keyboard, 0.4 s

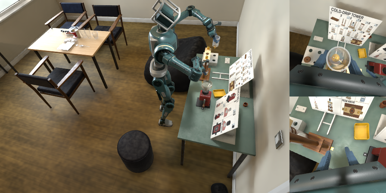R 417 1282 1324, 48 87 12, 24 0 -97, 45. L 553 1071 1533, 51 85 -16, -30 0 -95, 58. Base. Camera 2224, -10 76 64, 99 13 0

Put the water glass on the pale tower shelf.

L> a54 f3 s31 e4 x10
